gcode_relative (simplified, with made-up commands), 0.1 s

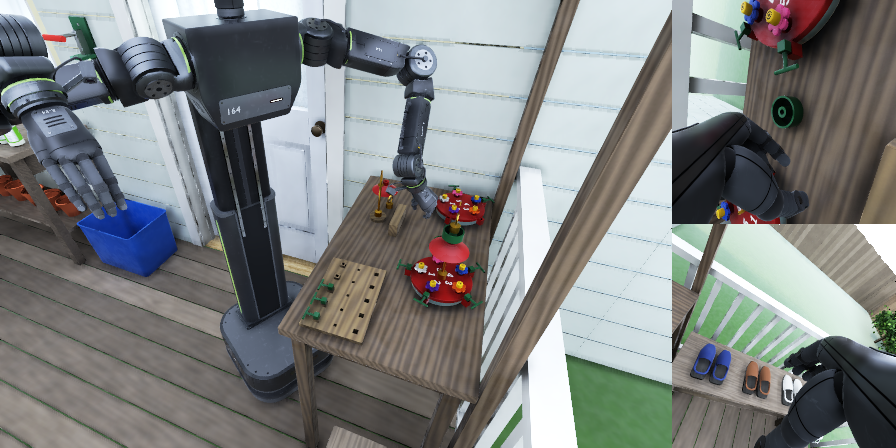R 402 -380 505, -1 0 -100, 99 17 -1, 81, tips 13 -10 103, 18 89 104, 3 90 105, -11 90 102, -24 88 86. L 365 409 91, -40 36 -84, -92 -20 35, 17, tips 13 -18 105, 13 -60 106, 5 -36 62, -9 -34 56, -18 -33 50. Base. Camera 930 -370 774, -62 47 -62, 61 79 0

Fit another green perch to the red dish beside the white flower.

T2 G91 G1 X4.7 Y-24.8 Z-1.3 A-0.5 B-0.5 C-3.1 S17.6
